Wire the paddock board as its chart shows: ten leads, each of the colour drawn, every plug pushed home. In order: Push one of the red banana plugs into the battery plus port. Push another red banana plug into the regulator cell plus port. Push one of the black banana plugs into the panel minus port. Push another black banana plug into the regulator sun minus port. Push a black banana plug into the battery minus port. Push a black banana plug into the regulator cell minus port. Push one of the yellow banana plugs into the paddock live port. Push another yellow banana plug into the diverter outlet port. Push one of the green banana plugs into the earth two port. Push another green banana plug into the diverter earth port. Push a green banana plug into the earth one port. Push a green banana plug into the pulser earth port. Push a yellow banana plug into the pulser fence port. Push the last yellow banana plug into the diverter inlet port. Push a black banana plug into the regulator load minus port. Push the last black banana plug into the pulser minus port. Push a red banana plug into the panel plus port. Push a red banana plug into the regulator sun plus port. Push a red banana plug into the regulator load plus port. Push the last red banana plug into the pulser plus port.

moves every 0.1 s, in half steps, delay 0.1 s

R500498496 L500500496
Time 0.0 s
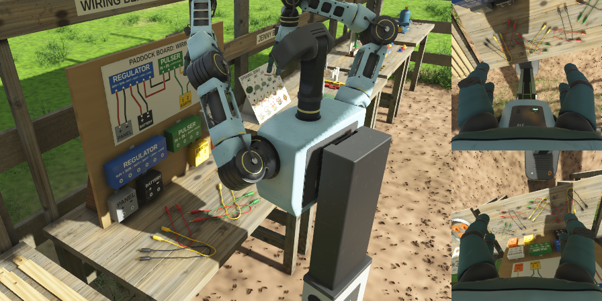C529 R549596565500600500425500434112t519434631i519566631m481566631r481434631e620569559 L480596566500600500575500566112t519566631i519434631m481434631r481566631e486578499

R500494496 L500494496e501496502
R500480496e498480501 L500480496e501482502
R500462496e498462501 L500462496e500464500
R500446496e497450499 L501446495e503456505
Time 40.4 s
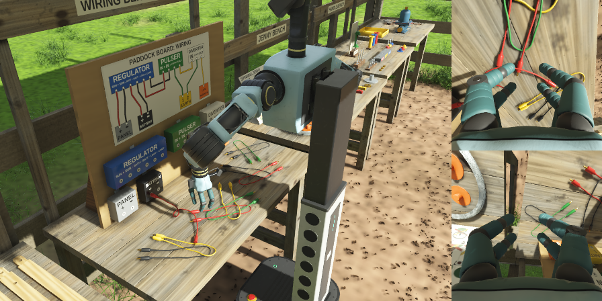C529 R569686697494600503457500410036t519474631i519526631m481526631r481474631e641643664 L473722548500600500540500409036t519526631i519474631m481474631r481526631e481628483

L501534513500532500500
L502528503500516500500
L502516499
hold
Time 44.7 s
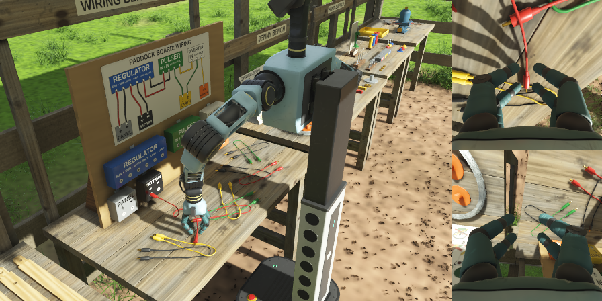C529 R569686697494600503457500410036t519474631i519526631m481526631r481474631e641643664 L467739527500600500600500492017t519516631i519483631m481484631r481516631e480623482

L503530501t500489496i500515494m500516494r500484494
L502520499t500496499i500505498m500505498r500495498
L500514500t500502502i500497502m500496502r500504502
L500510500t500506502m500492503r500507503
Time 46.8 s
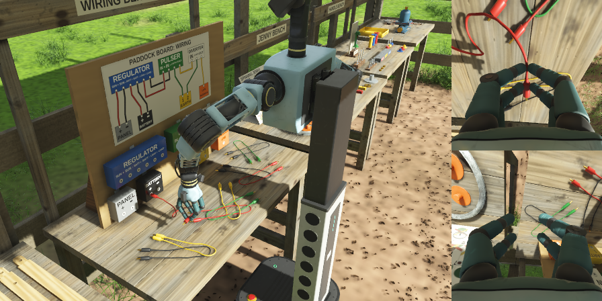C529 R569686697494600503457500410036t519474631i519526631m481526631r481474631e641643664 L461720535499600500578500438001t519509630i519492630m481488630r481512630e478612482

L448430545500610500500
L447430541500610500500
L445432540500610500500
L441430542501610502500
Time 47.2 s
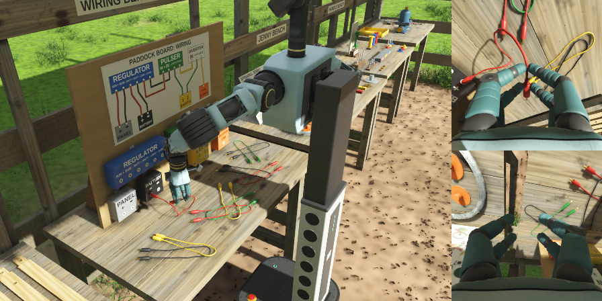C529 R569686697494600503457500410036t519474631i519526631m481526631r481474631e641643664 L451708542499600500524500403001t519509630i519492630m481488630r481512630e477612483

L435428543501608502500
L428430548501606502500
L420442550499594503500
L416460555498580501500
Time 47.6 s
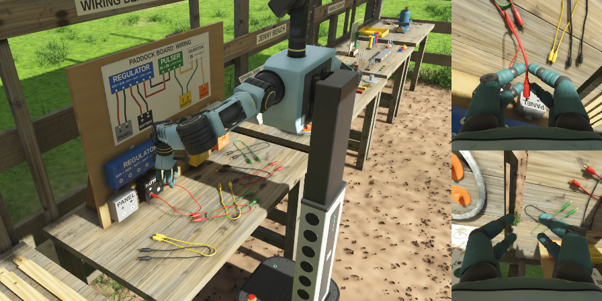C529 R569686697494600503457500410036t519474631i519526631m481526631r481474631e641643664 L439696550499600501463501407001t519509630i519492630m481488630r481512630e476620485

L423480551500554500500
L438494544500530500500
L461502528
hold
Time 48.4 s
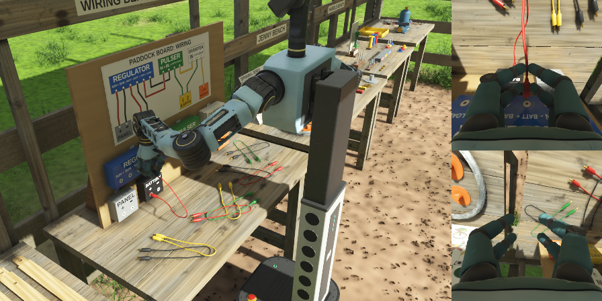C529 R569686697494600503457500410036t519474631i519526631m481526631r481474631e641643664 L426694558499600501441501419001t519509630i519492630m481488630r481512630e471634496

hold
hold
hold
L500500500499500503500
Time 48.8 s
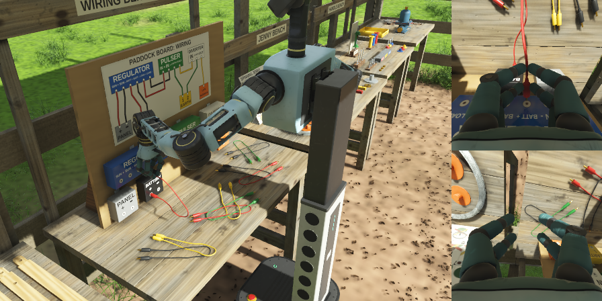C529 R569686697494600503457500410036t519474631i519526631m481526631r481474631e641643664 L426694559499600501442501419001t519509630i519492630m481488630r481512630e471634496

L497502502500500504500
L493502504
L491500505
L492500507
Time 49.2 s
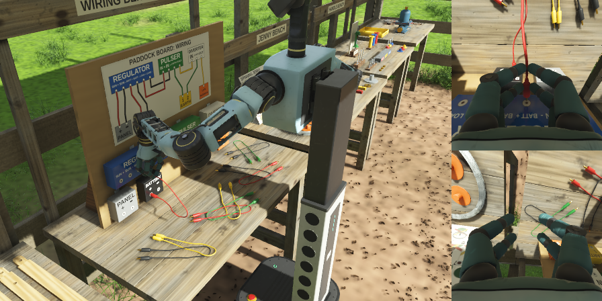C529 R569686697494600503457500410036t519474631i519526631m481526631r481474631e641643664 L425694559497600501442500419001t519509630i519492630m481488630r481512630e471635496

L492498507
L492498507
L491498505
hold
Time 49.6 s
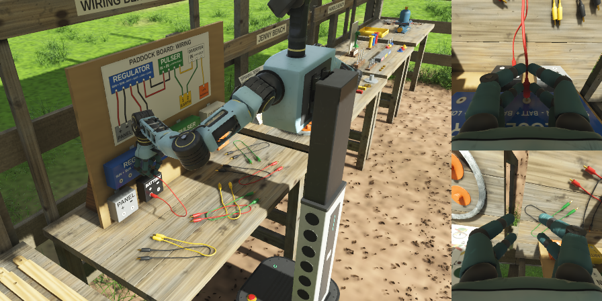C529 R569686697494600503457500410036t519474631i519526631m481526631r481474631e641643664 L423694561498600501442500419001t519509630i519492630m481488630r481512630e470636498

hold
hold
hold
L498500501t500480489i500530480m500533480r500467480
L496500505t500479488i500531479m500534478r500466478
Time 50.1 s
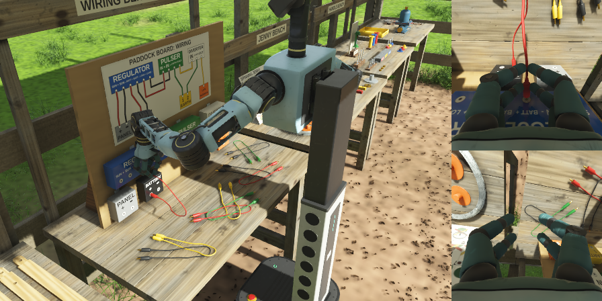C529 R569686697494600503457500410036t519474631i519526631m481526631r481474631e641643664 L423694561497600501442499419001t519509630i519492630m481488630r481512630e470637499

L491500508i500531478
L489500509
L489502509
L487500510
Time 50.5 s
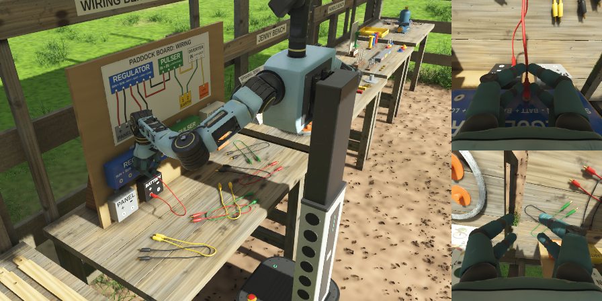C529 R569686697494600503457500410036t519474631i519526631m481526631r481474631e641643664 L422695561497600501442499419000t519508630i519492630m481489630r481511630e470638500

L484502512
L482502513
L480502514
L484502512
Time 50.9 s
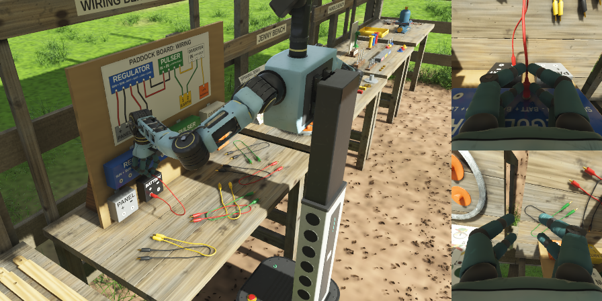C529 R569686697493600503457500410036t519474631i519526631m481526631r481474631e641643664 L421694562498600501442499419000t519508630i519492630m481489630r481511630e469638502

hold
hold
hold
L497502502i500531479
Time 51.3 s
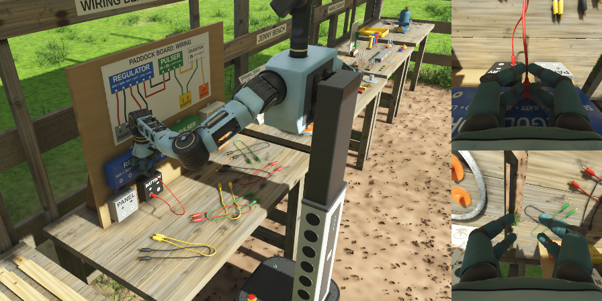C529 R570686697493600503457500410036t519474631i519526631m481526631r481474631e641643664 L421694562498600501442499419000t519508630i519492630m481489630r481511630e469639503

L504500495t500486492i500523486m500525485r500475485
L506498494t500500498i500504496m500507496r500493496
L508492493t500510501i500490501m500494500r500506500
L518478487t500511502i500488502m500492501r500508501
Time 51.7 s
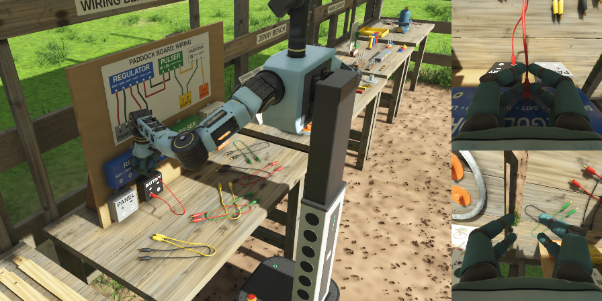C529 R569686698494600503457500410036t519474631i519526631m481526631r481474631e641643664 L421694562497600501441499419004t519511629i519491629m481487630r481513630e469637501

L535464477t500511502i500487502m500491501r500508501
L564462478500498500500t500504501i500494501m500495501r500505501
L590474491499496498500t500506500i500493500m500493500r500507500
L604498529499492498500t500506500i500494500m500494500r500506500
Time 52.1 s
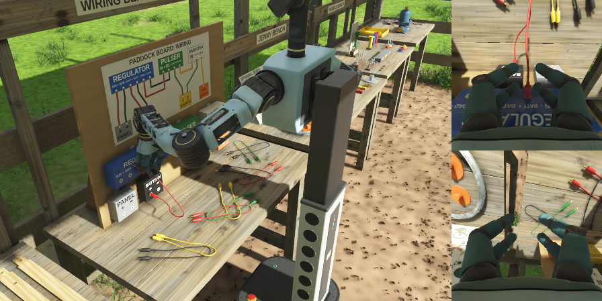C529 R569686697494600503457500410036t519474631i519526631m481526631r481474631e641643664 L430689559496600501442499418026t519521631i519479631m481479631r481521631e472631494

L608524571501490497500t500505500
L604540601501488497500
L601546614501486497500
L599546615499484498500
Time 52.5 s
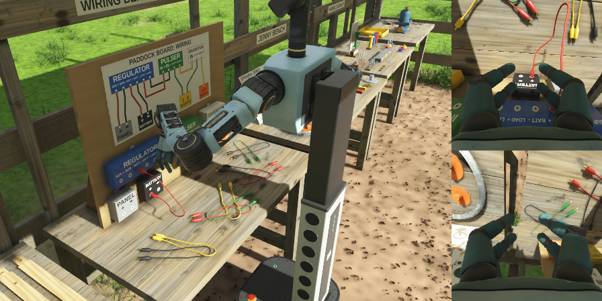C529 R569686698494600503457500410036t519474631i519526631m481526631r481474631e641643664 L449695576498600501449499414036t519526631i519474631m481474631r481526631e472641501

L602546616501484497500
L601546614502484499500
L601546614502484499500
L599546615500484500500
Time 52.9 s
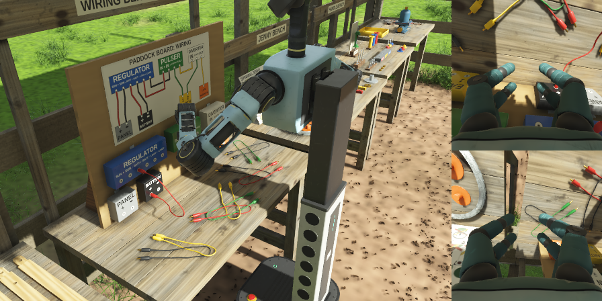C529 R569686697494600503457500410036t519474631i519526631m481526631r481474631e641643664 L464702594498600500457499410036t519526631i519474631m481474631r481526631e473655519

L601546614502486499500
L599546615502486499500
L600546613502486499500
L600546613502486499500
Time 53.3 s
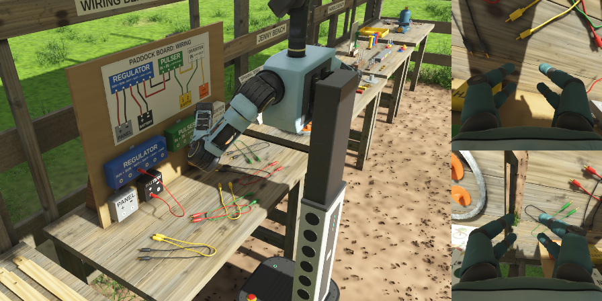C529 R569686698494600503457500410036t519474631i519526631m481526631r481474631e641643664 L483712617499600499466499406036t519526631i519474631m481474631r481526631e480664539

L596548610502488499500
L587552599502490499500
L574556584502492499500
L549558555502494499500
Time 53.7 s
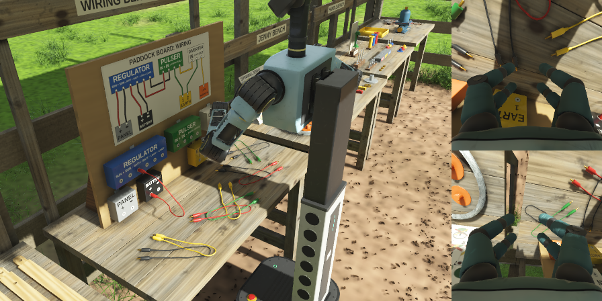C529 R569686698494600503457500410036t519474631i519526631m481526631r481474631e641643664 L496719633499600499471498404036t519526631i519474631m481474631r481526631e490666558

L525556527
L509540507
L502522499
hold
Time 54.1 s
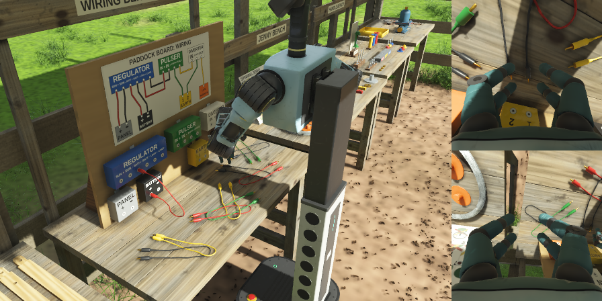C529 R569686698494600503457500410036t519474631i519526631m481526631r481474631e641643664 L499727637500600499473499404036t519526631i519474631m481474631r481526631e494666562

hold
hold
L499514494503496501500t500494500i500506500m500506500r500494500
L498528492503492501500t500498499i500503499m500503499r500497499
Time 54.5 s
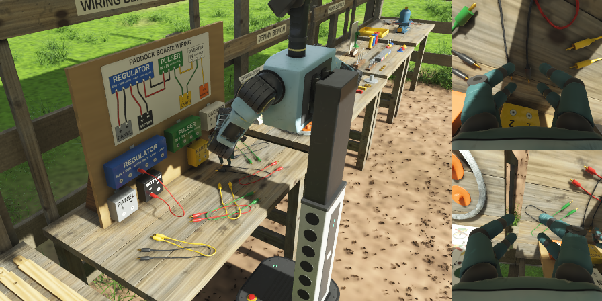C529 R569686698494600503457500410036t519474631i519526631m481526631r481474631e641643664 L499728637499600500474500403031t519523631i519476631m481476631r481523631e494666561

L499542491503488501500t500492498i500513497m500513497r500487497
L500548493502486499500t500495500i500504500m500505500r500496500
L501548497t500497501i500503501r500497501
L501546497500492500500t500498501i500502501m500501501r500499501
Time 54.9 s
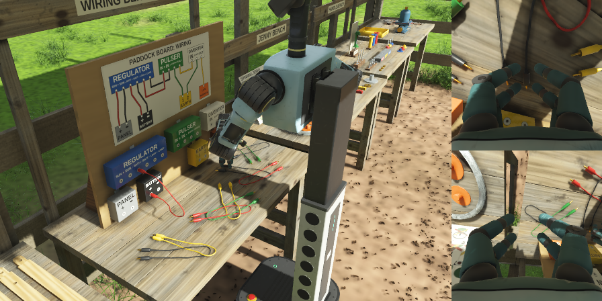C529 R569686698494600503457500410036t519474631i519526631m481526631r481474631e641643664 L499737637500600500481500402020t519519631i519482631m481483631r481518631e496668561

L501538497t500498499i500504499m500504499r500496499
L501530497t500490496i500515494m500516494r500485494
L501520497t500497499i500504499m500504499r500496499
L501514497t500492498i500511496m500511496r500489496
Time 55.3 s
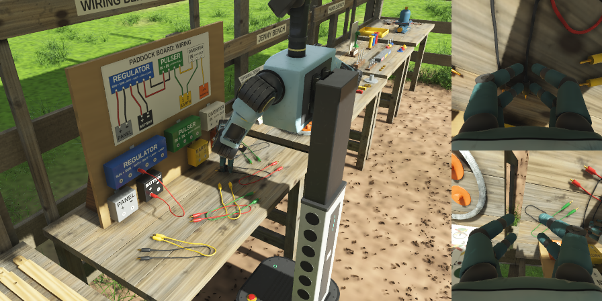C529 R569686698494600503457500410036t519474631i519526631m481526631r481474631e641643664 L499741637499600500482500402005t519512628i519491628m481491628r481510628e498668562

L501510497t500497500i500504499m500504499r500495499
L501510497t500500501i500499501m500500501r500499501
L499512498t500503501
Lr500499500
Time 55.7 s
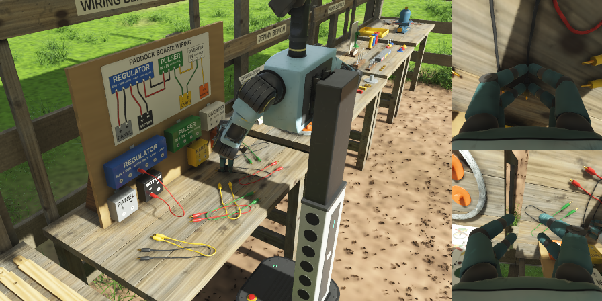C529 R569686697494600503457500410036t519474631i519526631m481526631r481474631e641643664 L499742637499600501482500402004t519512629i519491628m481491628r481511628e498668562

hold
L500514496
hold
L500514496
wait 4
L491506496499502498500m500499501r500499501
L482500497500502500500t500502501i500497501m500496502r500502502
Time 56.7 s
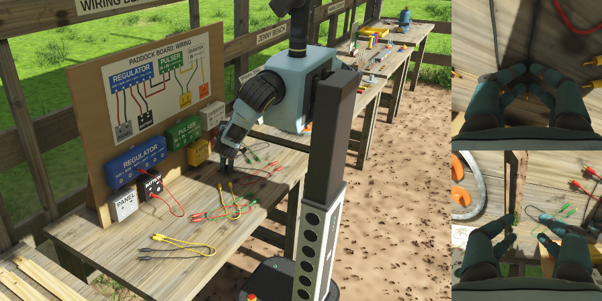C529 R569686697493600503457500410036t519474631i519526631m481526631r481474631e641643664 L499742637498600501482500402005t519512629i519491629m481491628r481511628e498668562

L482500497t500504502i500494502m500493503r500505503
L487500498500500500500i500493502m500493503r500505503
Lm500495502r500504502
Lr500502501
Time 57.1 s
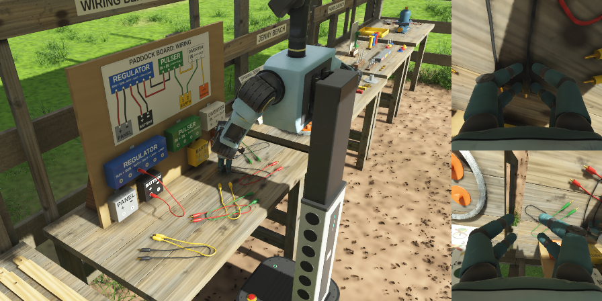C529 R569686698494600503457500410036t519474631i519526631m481526631r481474631e641643664 L497742637498600500481500402015t519516631i519485631m481484631r481516631e497667562

L502500496t500501500m500499500
L501504497
hold
L499506498t500495500i500504500m500505500r500494500
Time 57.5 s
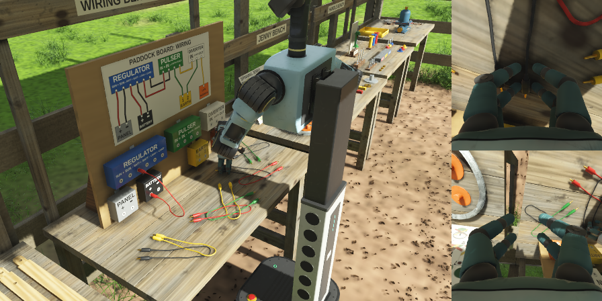C529 R569686698494600503457500410036t519474631i519526631m481526631r481474631e641643664 L497742637498600500481500402016t519516631i519484631m481483631r481516631e497667562

hold
Li500504500r500494500
L500508500t500495500i500504500m500499500r500499500
L500510500t500494497i500509496m500511495r500489495
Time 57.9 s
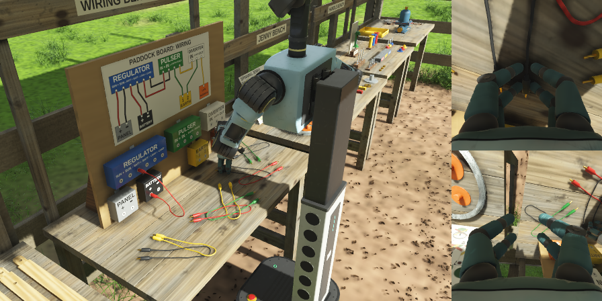C529 R569686697494600503457500410036t519474631i519526631m481526631r481474631e641643664 L497742636498600500481500402008t519512631i519488631m481485631r481513632e497667563

Lt500488494i500518491m500521490r500478489
Lt500484491i500524485m500529484r500472483
L501510497t500485493i500522487m500529485r500471484
Lm500528485
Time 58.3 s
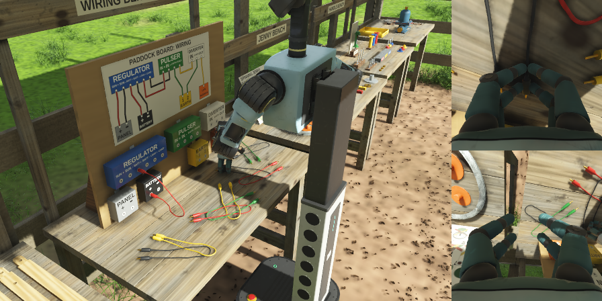C529 R569686698494600503457500410036t519474631i519526631m481526631r481474631e641643664 L497743637497600500481500402000t519509629i519492629m481488630r481511630e497667563

hold
hold
L500478496500500500500
L503446493
L520406490501500502500
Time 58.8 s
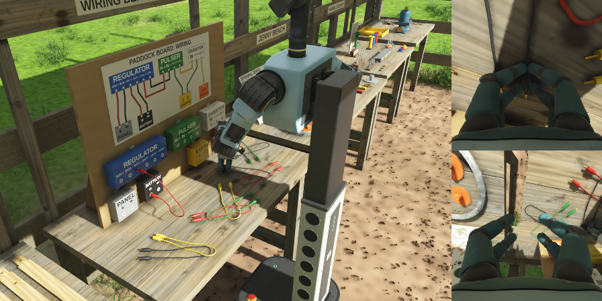C529 R569686698494600503457500410036t519474631i519526631m481526631r481474631e641643664 L497739637497600501481500402000t519509629i519492629m481488630r481511631e496668561

L543384486e482502481
L572376480
L596376478
L611380476499502498500
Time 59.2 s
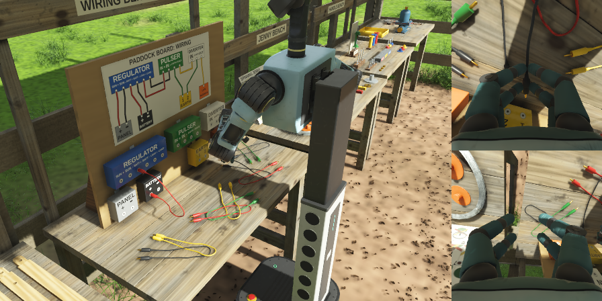C529 R569686697494600503457500410036t519474631i519526631m481526631r481474631e641644664 L507719634496600502481501402000t519509629i519492629m481488630r481511631e495669558

L615380473499506498500
L606374474499508498500e528494535
L593364477499510498500e477456563
L575352481499512498500e428410590
